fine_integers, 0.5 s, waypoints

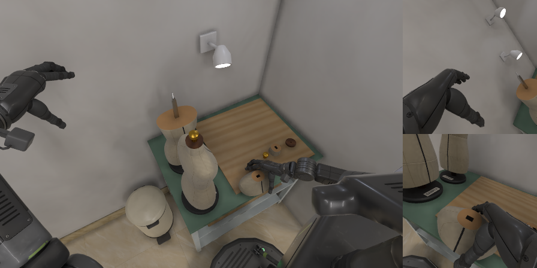R 286 -279 752, 12 41 -90, 98 -17 5, 96, tips 15 -26 116, 21 116 119, 4 119 117, -12 120 114, -28 114 95. L 643 144 1317, 33 -47 -82, -47 67 -57, 96, tips 15 12 123, 21 -106 124, 4 -106 125, -13 -107 122, -28 -104 102. Base. Camera 164 170 1640, 44 -41 -80, -72 -70 -3
28616,-27866,75185,-21701,-18483,-5349,9600,1531,-2569,11552,2090,11627,11944,400,11926,11722,-1238,11974,11384,-2787,11428,9488,64264,14372,131697,-8530,27006,-8525,9600,1503,1198,12309,2111,-10567,12423,396,-10621,12529,-1256,-10689,12155,-2815,-10438,10221,0,0,0

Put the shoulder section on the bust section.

28373,-26664,74041,-21742,-18852,-8793,9600,1533,-2484,11541,2167,12126,11490,406,11927,11687,-1231,12004,11365,-2863,11604,9372,64214,14398,131716,-8532,27007,-8536,9600,1501,1195,12310,2112,-10562,12425,397,-10615,12531,-1257,-10692,12153,-2815,-10435,10223,-12,-1,4
